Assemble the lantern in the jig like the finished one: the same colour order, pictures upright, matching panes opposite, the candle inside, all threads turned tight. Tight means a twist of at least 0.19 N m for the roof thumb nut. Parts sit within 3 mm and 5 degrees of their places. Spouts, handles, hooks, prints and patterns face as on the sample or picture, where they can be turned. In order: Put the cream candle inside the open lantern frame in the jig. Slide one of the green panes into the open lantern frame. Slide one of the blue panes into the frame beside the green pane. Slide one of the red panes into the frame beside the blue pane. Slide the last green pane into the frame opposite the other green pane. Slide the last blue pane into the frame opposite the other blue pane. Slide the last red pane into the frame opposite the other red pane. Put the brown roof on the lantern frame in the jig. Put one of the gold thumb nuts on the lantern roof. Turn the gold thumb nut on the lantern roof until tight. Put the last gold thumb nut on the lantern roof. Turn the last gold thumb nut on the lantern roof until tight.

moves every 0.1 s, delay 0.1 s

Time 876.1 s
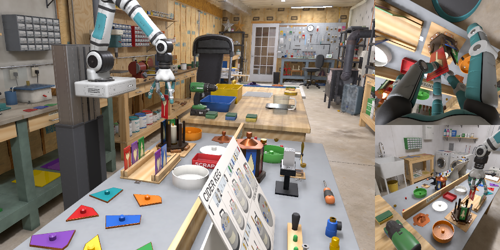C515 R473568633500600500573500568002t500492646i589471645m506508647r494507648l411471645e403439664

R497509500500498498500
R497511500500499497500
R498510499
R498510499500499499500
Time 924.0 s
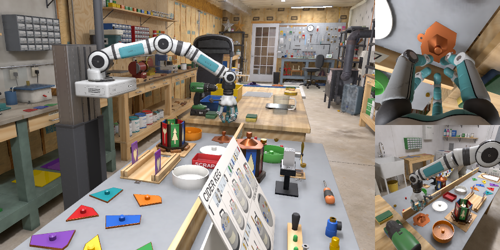C515 R559608684500600501573500568036t500472646i523493646m515520645r486520646l477492645e467501678

R498499500m502503501l496499501
R497503500
R495508499
R493517499m501501501
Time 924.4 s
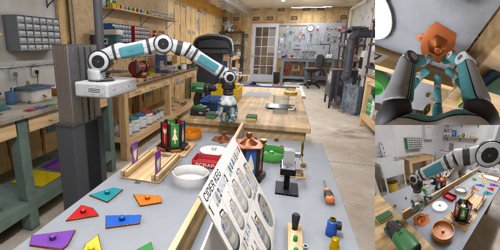C515 R559609684500600501573500568038t500472647i526492646m516521646r484522646l474492646e467501678

R491523499
R491525500
R493522500
R496519500
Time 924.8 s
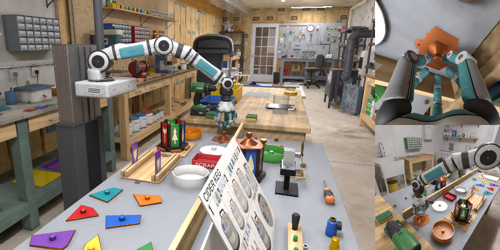C515 R556619684499600501573500568040t500471647i527492646m517523647r484522646l474491646e468504678

R497517499t500503499i499500500m499499500r500499500l501500500
R499511499t500506499i496501500m497496500r502497500l504501500
R499505499
Rt500505500i496501500m497496500r503497500l504501500
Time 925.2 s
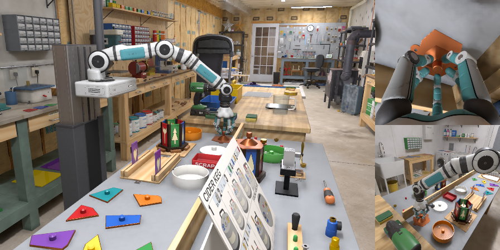C515 R555626684499600501573500568037t500474646i526492646m516522647r484522646l474492646e469509678

R499499500t500504500i496501500m497496499r503497500l504501500
R499499500t500504500i496501500m497496499r503497500l504501500
Rt500504500i496501500m497496500r502496500l504502500
Rt500504500i496501500r502496500l504502500
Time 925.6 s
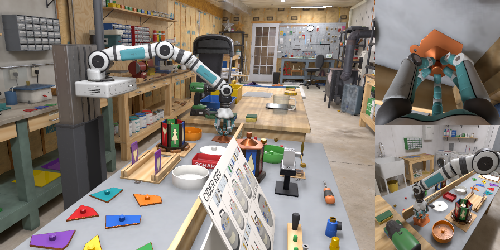C515 R555627684500600501573500568026t500480646i521493646m512517646r487518646l479493646e469509678

Rt500504500i496501500m498497500r502496500l504502500
Rt500499500i496501500m497496500r503496500l504501500
Ri496502500m500500499r501500500l500499500
Rt500502499i499501499m499498499r501498499l502500499
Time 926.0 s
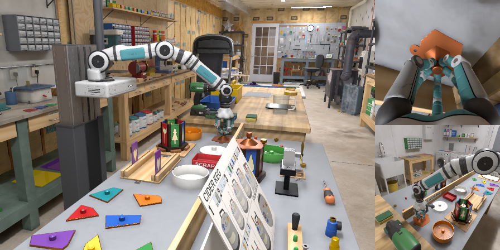C515 R555627684500600501573500568021t500482647i517494647m511515647r489515647l482494647e469509678

R498499499t500508497i492503495m495493495r505493495l509503495
R498498499t500513494i486505491m490487491r510487491l516505491
R499493499t500514493i482506489m488484489r512484489l519506489
R499485499i483505490
R499475499
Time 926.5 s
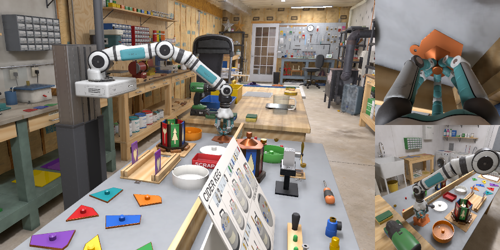C515 R555626684500600501573500568018t500483646i516495646m510514646r490514646l484495646e469507678

R497466498
R491458494l517506490
R482454489
R473458483
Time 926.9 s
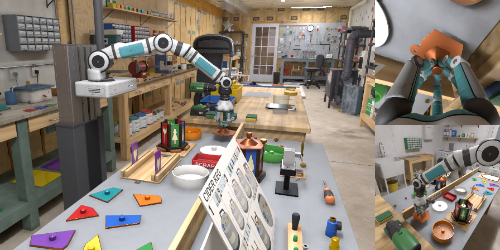C515 R553611683500600501573500568018t500483646i516495646m510514646r490514646l484495646e464492677

R467464478499499500500
R463468475
R463468476
R463469476
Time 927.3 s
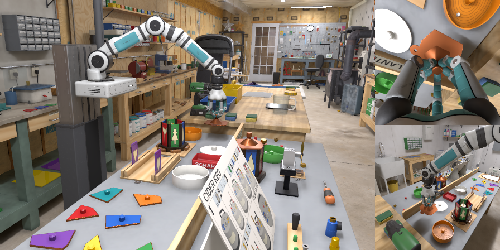C515 R541597675500600500572500569018t500483646i516495646m510514646r490514646l484495646e456476674

R463470476
R462471474
R461474474500499501500t500513493i485505491l517505490
R459479473
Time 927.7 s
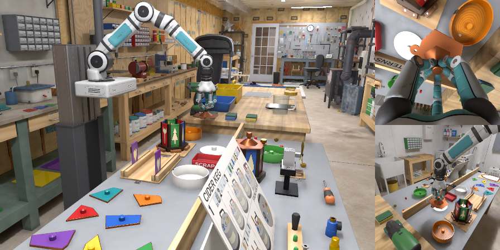C515 R525585664501600500572500569018t500483646i516495646m510514646r490514646l484495646e443460669

R458484472
R457489471
R458493472500499500500
R464496477
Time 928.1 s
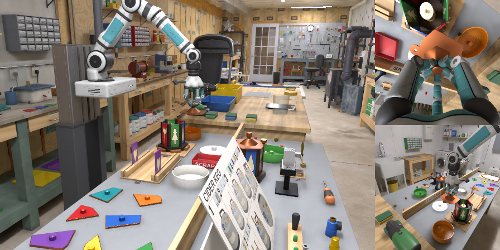C515 R507578652500600500572500570018t500483646i516495646m510513646r490514646l484495646e429450665

R473498483
R485501490
R493503495
R497502498
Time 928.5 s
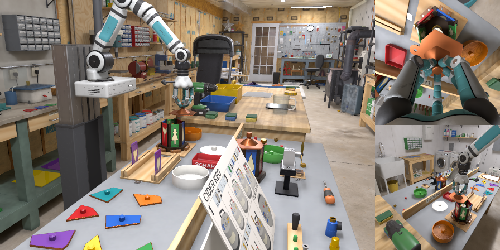C515 R495578644500600500571500570018t500483646i516495646m510513646r490514646l484495646e422446662

hold
hold
R499498500
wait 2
R493499499
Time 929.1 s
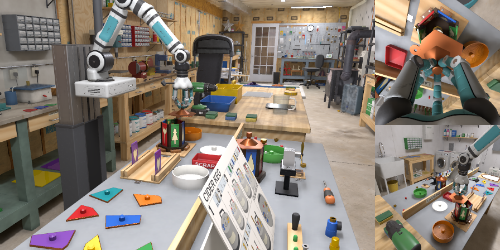C515 R495579643500600500571500570018t500483646i516495646m510513646r490514646l484495646e423446662

R487499498
R481499497501499500500
R477500496
R477502496t500514492i486506492m488484489r512486490l517506490
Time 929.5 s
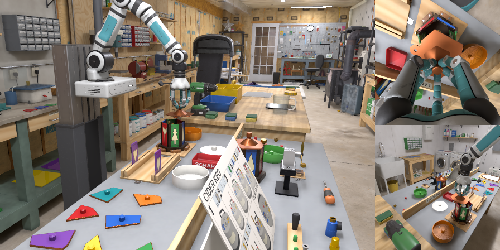C515 R490579643500600501571500571018t500483646i516495646m510513646r490514646l484495646e420445662

R482503497500499501500
R489505498
R495507498
R497507499
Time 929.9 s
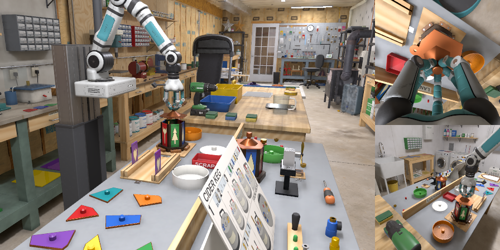C515 R483582642499600501570500572018t500484646i516495646m510514647r490514646l484495646e418444662

R498507500
R498505500
R498503499
R499501499
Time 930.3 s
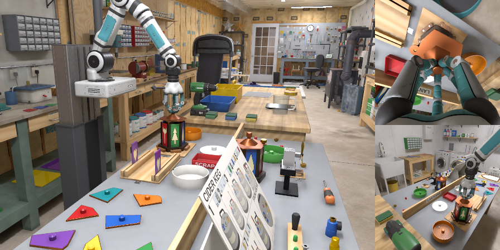C515 R483585642499600501570500572018t500484646i516495646m510514647r490514646l484495646e420445661

hold
hold
hold
R498501500
R498503500
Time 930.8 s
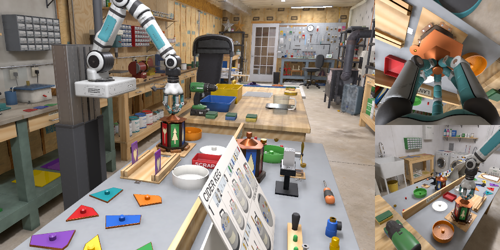C515 R483586642499600501570500571018t500484646i516495646m510514647r490514646l484495646e421446661

R499504499
R499503499
hold
hold
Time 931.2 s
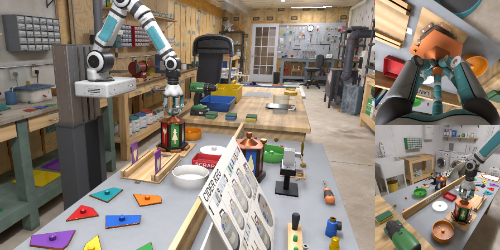C515 R483588642499600501570500571018t500484646i516495646m510514647r490514646l484495646e422446660

hold
R499500500t500507496i493503496m493492494r506492495l508503495
Rt500499500i499500500m500499500r500499500l501500500
Ri501500500m500501500r500501500l499500500
Rm500501500r500501500
Rt500500499i501500499m500501499r500501499l499500499
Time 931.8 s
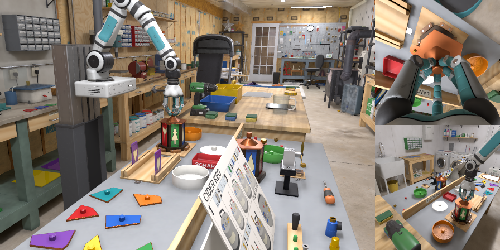C515 R483588642499600501570500572022t500482647i518495646m511515647r489516647l482494647e422446660

Rt500499499m501501499r499501499
Rt500495500i505499500m503504500r497504500l495499500
Rt500490500i508497500m505507500r495507500l492497500
Rt500492500m504506500r496505500
Rt500496500l496498500
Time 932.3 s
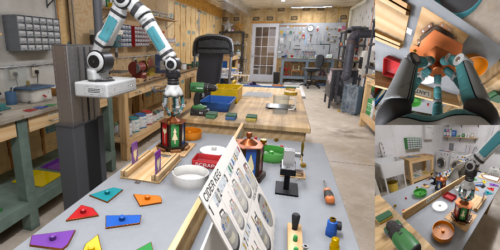C515 R483589642499600501570500572033t500475646i523493646m514519646r486520646l477493646e422446660

hold
hold
R499496499
R499491499
R500482501501504499500
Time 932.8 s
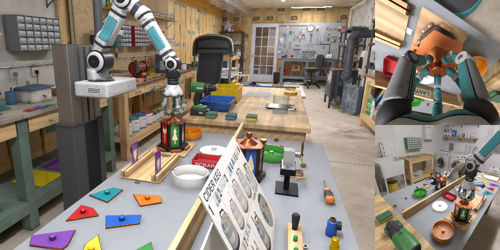C515 R483588642499600501570500571038t500473646i526492646m516522646r485522646l475492646e421446660

R502472504501509499500
R508474513501514500500
R519488526502519499500
R527502534503521499500
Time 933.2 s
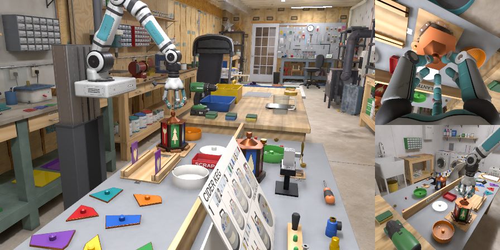C515 R484579644500600502578499562038t500473646i526492646m516522646r485522646l475492646e416443663

R528510536503521500500
R527514535503520500500
R526516535502520499500
R526517535502521499500
